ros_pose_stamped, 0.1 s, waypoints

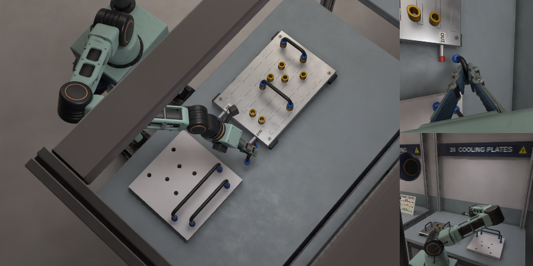R 593 -20 78, 50 28 -82, 81 20 56, 9. Base. Camera 931 -532 1982, -25 23 -94, 78 62 -6
pose: {position: {x: 0.5933, y: -0.0205, z: 0.0780}, orientation: {x: 0.570, y: 0.765, z: 0.274, w: 0.121}}
gripper: {position: 0.0093}
base: {forward: 0.0000, left: 0.0000, turn_left: 0.000}

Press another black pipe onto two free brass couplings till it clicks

pose: {position: {x: 0.5740, y: 0.0426, z: 0.1708}, orientation: {x: 0.567, y: 0.767, z: 0.275, w: 0.122}}
gripper: {position: 0.0003}
base: {forward: 0.0003, left: 0.0000, turn_left: 0.000}
